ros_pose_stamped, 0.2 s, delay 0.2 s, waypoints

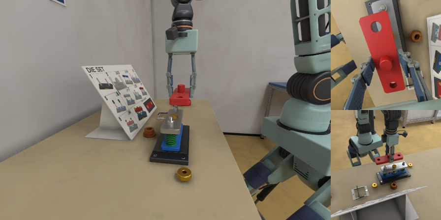R 476 -31 179, -1 -1 -100, 97 -24 -1, 55. Base. Camera 565 467 272, -7 -95 -30, -100 7 -1
pose: {position: {x: 0.4757, y: -0.0306, z: 0.1794}, orientation: {x: 0.786, y: 0.618, z: -0.004, w: 0.000}}
gripper: {position: 0.0553}
base: {forward: 0.0000, left: 0.0000, turn_left: 0.000}

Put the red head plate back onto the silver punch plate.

pose: {position: {x: 0.5050, y: -0.0008, z: 0.1630}, orientation: {x: 0.786, y: 0.619, z: 0.000, w: 0.000}}
gripper: {position: 0.0455}
